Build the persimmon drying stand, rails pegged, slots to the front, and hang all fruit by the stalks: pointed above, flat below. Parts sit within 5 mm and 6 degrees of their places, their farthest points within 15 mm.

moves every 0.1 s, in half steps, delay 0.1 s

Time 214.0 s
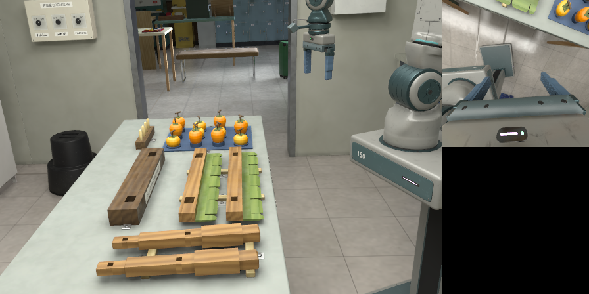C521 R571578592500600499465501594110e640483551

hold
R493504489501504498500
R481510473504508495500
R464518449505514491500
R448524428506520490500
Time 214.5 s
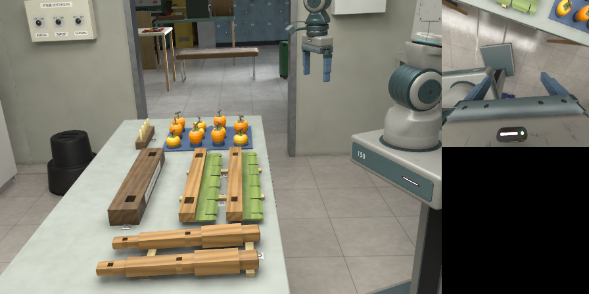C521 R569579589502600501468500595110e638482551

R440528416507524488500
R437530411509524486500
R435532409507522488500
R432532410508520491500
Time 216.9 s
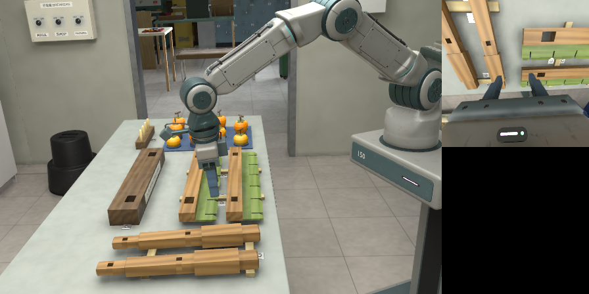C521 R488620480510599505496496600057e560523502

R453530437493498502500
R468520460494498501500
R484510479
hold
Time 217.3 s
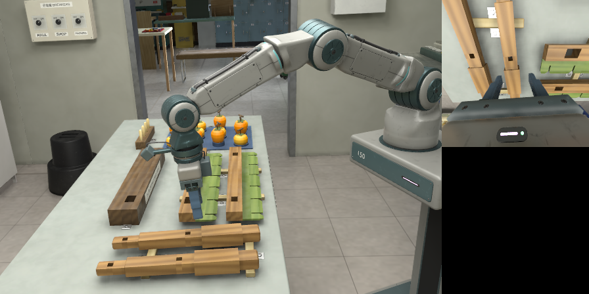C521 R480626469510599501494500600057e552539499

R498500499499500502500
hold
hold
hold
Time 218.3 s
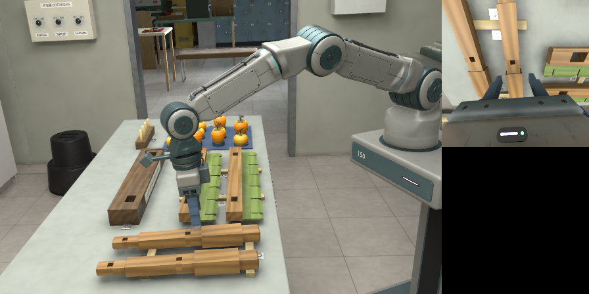C521 R479629468510600500494501600057e551542498

R498556496
R497548497
R498536499
R500524500
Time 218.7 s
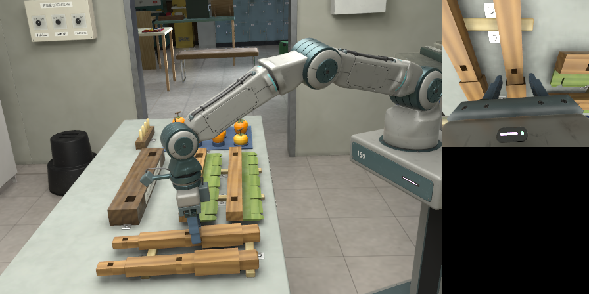C521 R478641467510600500494500600057e548549497

R500512500
hold
hold
hold
R500500500500500500460
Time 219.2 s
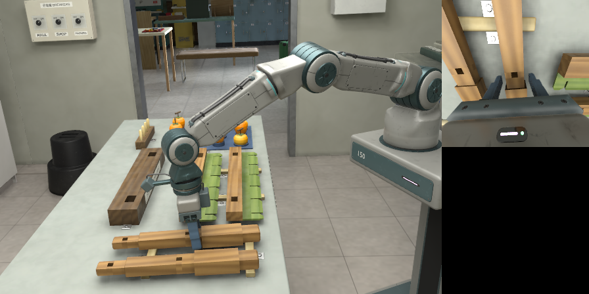C521 R478644467510600500494501600057e548551497

R500500500500500500460
R500500500500500500460
R500500500500500500490
R500500500500500500490
R500500500500500500490
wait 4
R500478503
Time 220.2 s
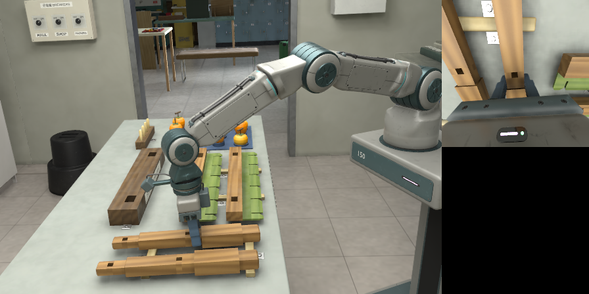C521 R478644467510600500494501600034e548551497

R499454507500502503500
R489426525503502513500
R484416547503504521500
R475420570507506529500
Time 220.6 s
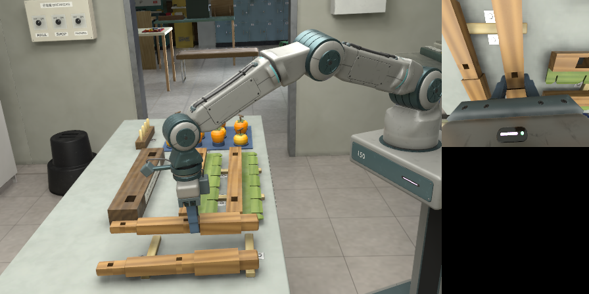C521 R477634470504600501495499600034e550544498

R471432585507508535500
R467440592508508538500
R469442594508510540500
R469442596508510540500
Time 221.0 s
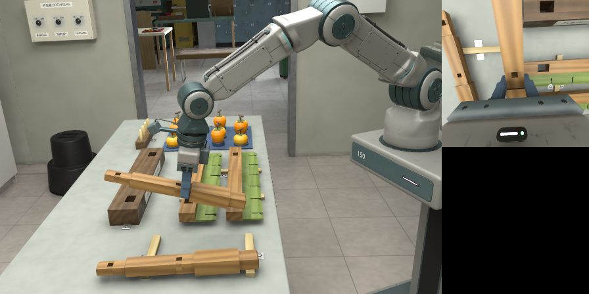C521 R471620487480598506502495600034e558526501

R469444596506510539500
R466446600506508539500
R467450602506508539500
R464454605506510539500
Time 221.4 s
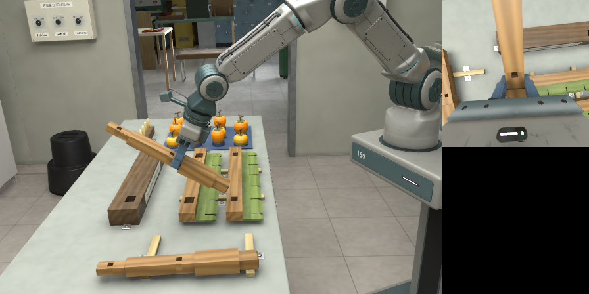C521 R464609507454588512510492599034e566514505

R463458610504510539500
R460464613502508538500
R462466614501508540500
R460472613501504540500
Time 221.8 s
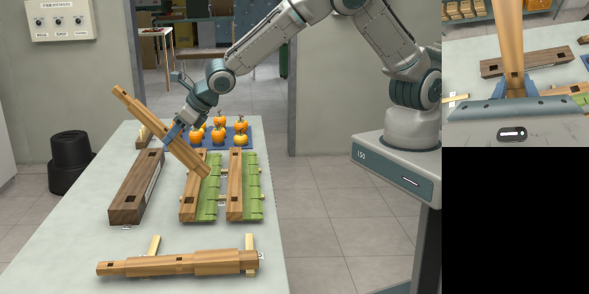C521 R456601529433572517519494598034e568510509

R459474612501500540500
R455478613502496538500
R456480612502494538500
R454484608502490538500
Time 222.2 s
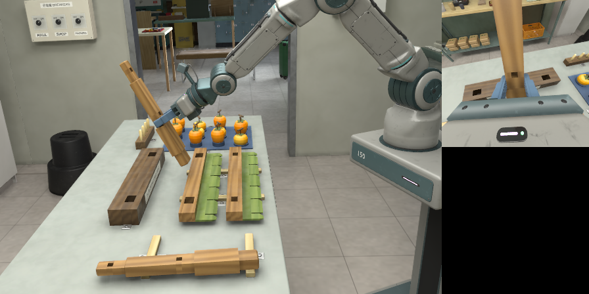C521 R447597552416551518520498598034e563510521

R454486608504486539500
R454486608504484539500
R457490605502484538500
R463496591503486534500
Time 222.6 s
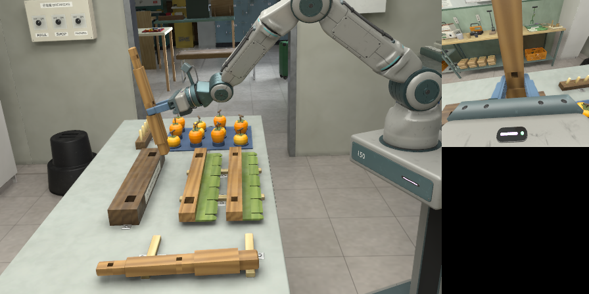C521 R438594574404526510511500599034e554516539

R468506575503488528500
R480514546502492517500
R492518519501496508500
R499512502
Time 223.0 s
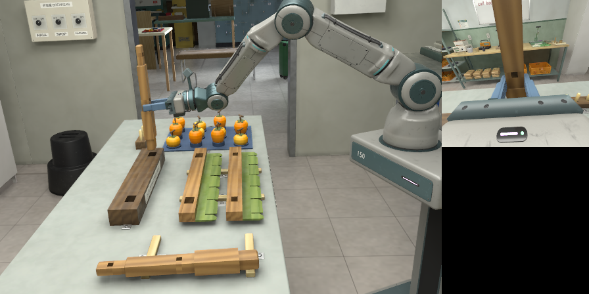C521 R432596587401510503504501600034e547528553

hold
hold
hold
hold
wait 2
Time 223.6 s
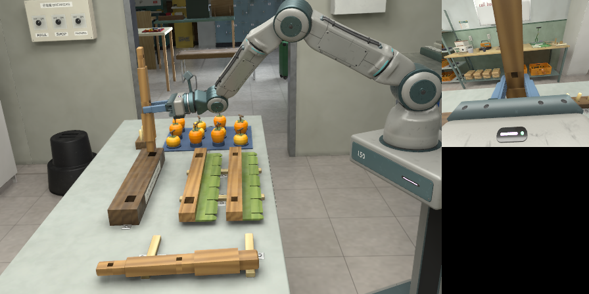C521 R432597587400509503503500600034e546530554

R501510498
R501518498
R500524500
R500520500
R502520501
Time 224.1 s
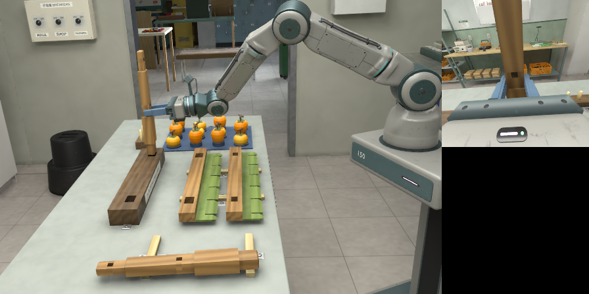C521 R432600587400509503503500600034e545532554

R500520500
R500526500
R498528499
R498528499
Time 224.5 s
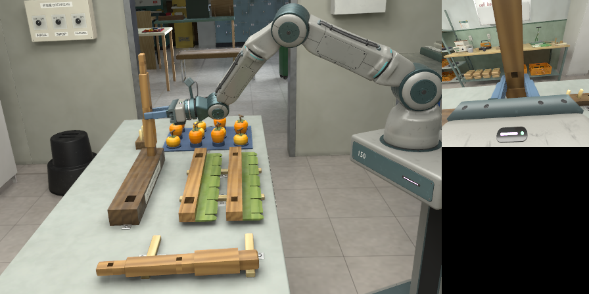C521 R433602587400508503503500600034e544534554

hold
hold
R497522500
R497524500
R497532500
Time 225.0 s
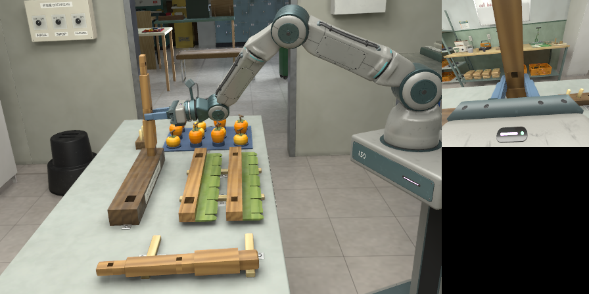C521 R433603587400508504504500600034e543534554

R497540500
R497546500499502494500
R497548500
R498548499499500492500
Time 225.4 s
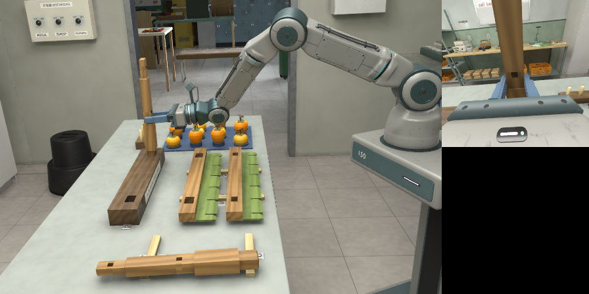C521 R433606587400508504504500600034e542536554

R498548499
R498546499
R500544500499500492500
R500536500
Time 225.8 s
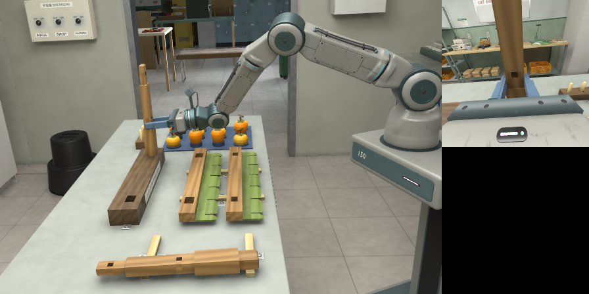C521 R432610587400509504504500600034e541539555

hold
hold
R500518500498500496500
R500504500500500500521
R500502500
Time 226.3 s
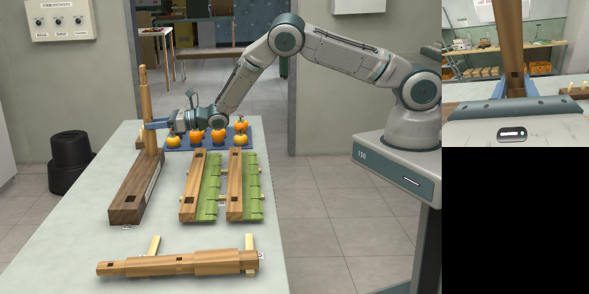C521 R433610587400509504504500600034e541540555

hold
hold
R501498498
hold
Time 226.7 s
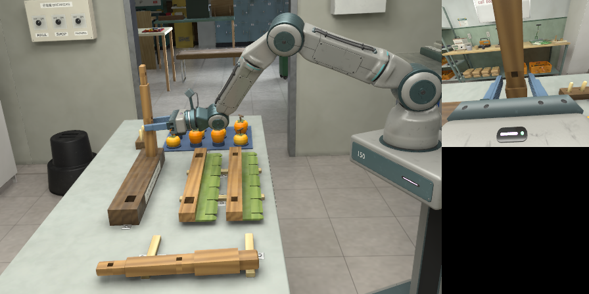C521 R433611587400509504504500600055e541539555

hold
R523500498
R546500494
R572502477501498493500
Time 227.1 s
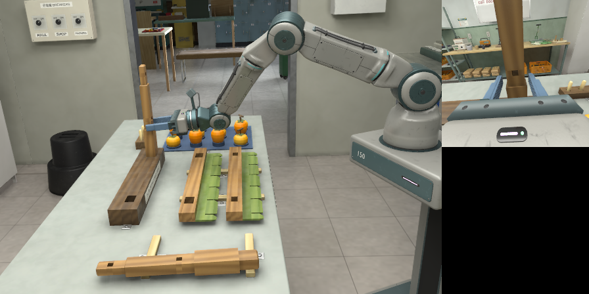C521 R435611587400509504504500600055e541538555

R582506451501496483500
R580510423501494474500
R572512404501492467500
R566514396502492463500
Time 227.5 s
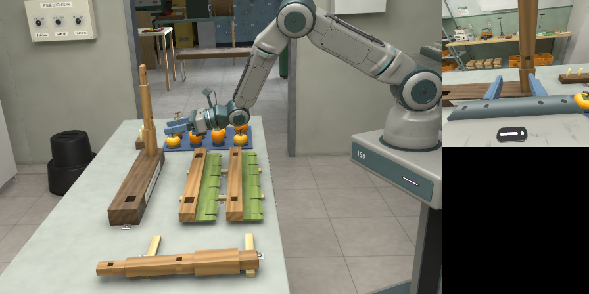C521 R449611578402519502502500600055e547527550

R567514395502492463500
R569514396501490462500
R569514396501490462500
R569512399502490463500
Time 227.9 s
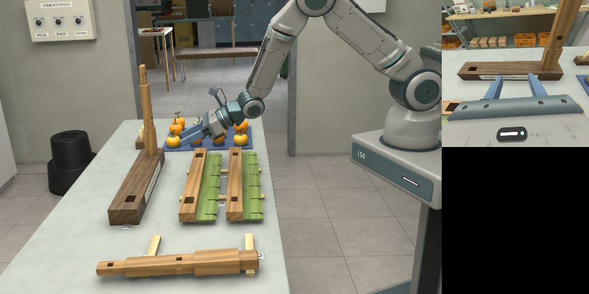C521 R465614555411546496494499600055e557513540

R569512396503490466500
R569512396506490468500
R567510397506490468500
R569510396507490470500
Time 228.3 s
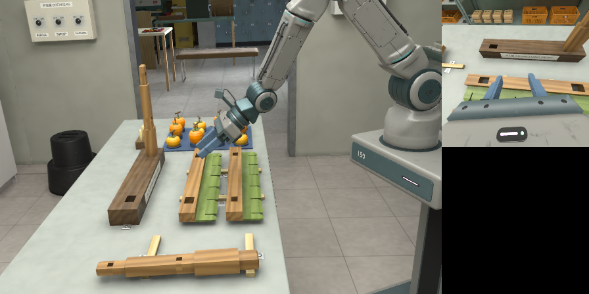C521 R479617534425565492487498599055e567504532

R569508399509488471500
R569508399510488472500
R568504400511486475500
R569504399511486475500
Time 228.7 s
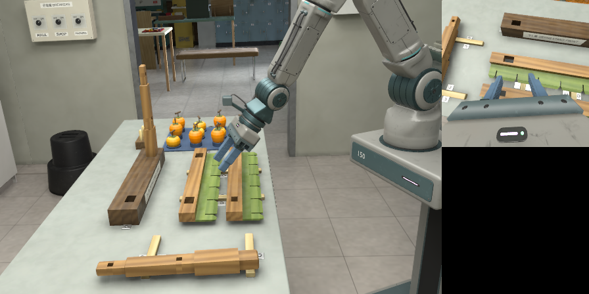C521 R492618516438578491480496598055e576499523

R567504397511484478500
R567504397512484479500
R566504399514484480500
R568502400514486480500
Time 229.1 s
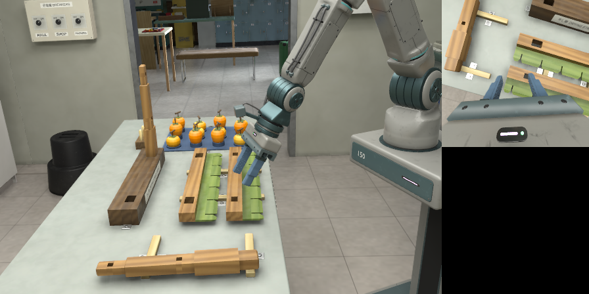C521 R507619493454588492467491594055e585497513

R569502402513486482500e525504464
R569502402510488482500e521504468
R568504403510488482500e517508467
R571506403508490484500e518512463
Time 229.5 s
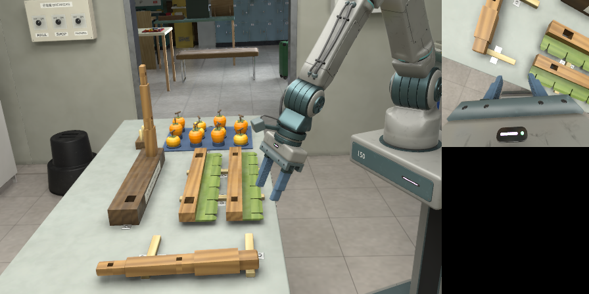C521 R521619473466594496457488590055e591497505

R574504403508492484500
R575502404506494484500
R575504404506494484500
R574506405504496485500
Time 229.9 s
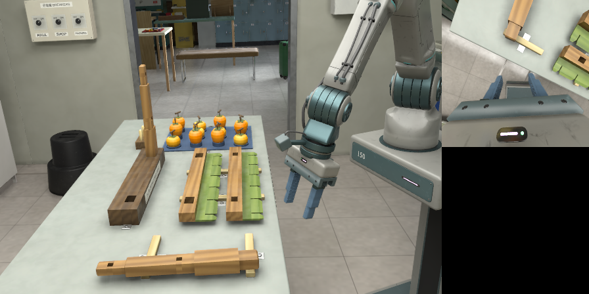C521 R537620453477597500451488586055e594500497

R574506405503498487500
R575506407502500486500
R578506406502500486500
R575504407500500487500
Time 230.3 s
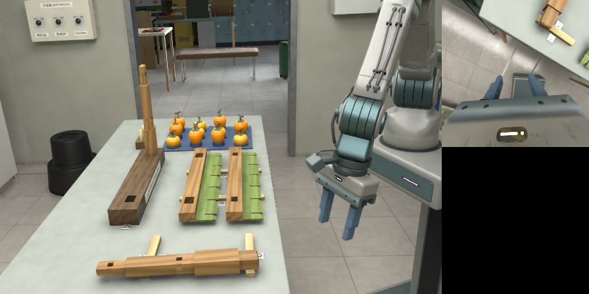C521 R552621434487599502449491585055e597504489

R578506406500500487500
R577506408500502487500
R577506408500502487500
R577504405500502487500
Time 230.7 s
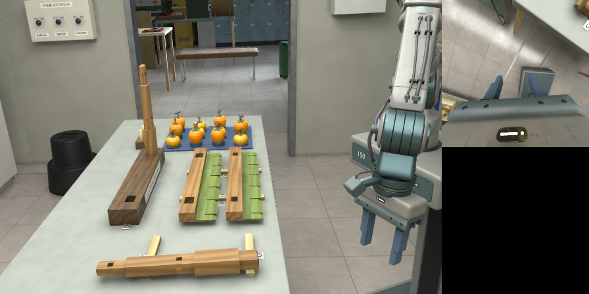C521 R568622415496600503449495586055e600511479

R577504408500500487500
R573504413500500487500
R565504422500500487500
R547504443
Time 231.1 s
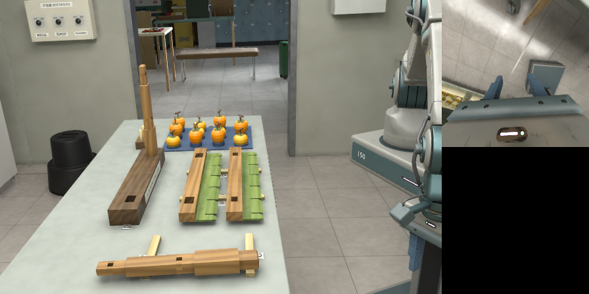C521 R583623397505600504449499586055e602520470

R528504466499500494500
R513500485
hold
hold
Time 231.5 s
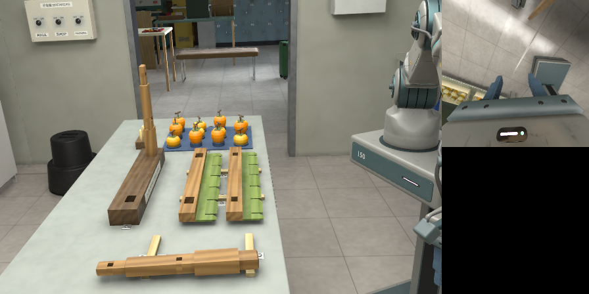C521 R588624391508600505449500586055e604527465

hold
B500500496
B500500486
B500500470
R496500502 B500500453
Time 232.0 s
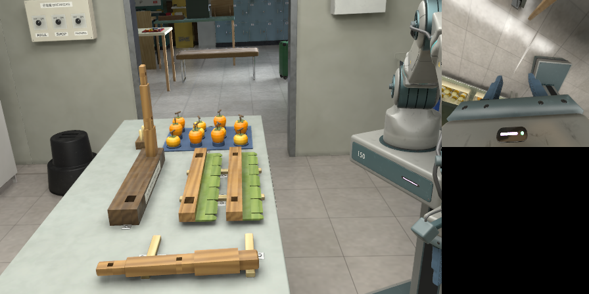C521 R587624391508600504450500586055e603527465

R495500503500502500500 B500500440
B500500430
B500500425
B500500421
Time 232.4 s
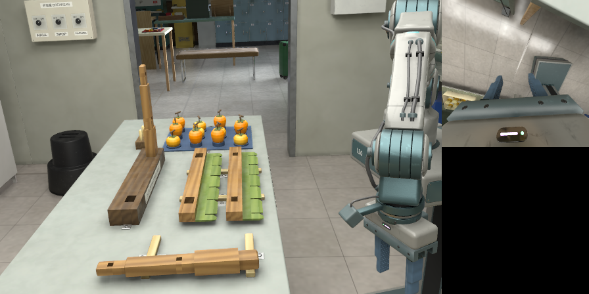C521 R563624402509600503464500593055e591526472

R499500502 B500500422
B500500427
B500500436
R501498498 B500500447
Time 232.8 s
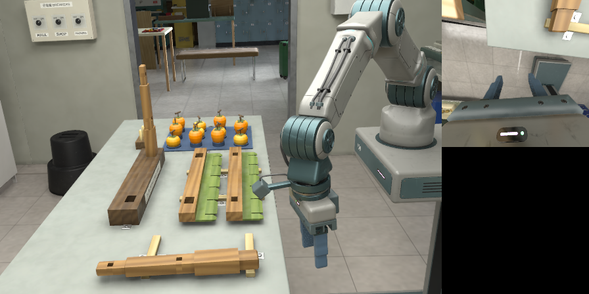C521 R533624422509600501485500599055e576526485

B500500461
R503500497 B500500477
B502500492
R505500497 B511500500
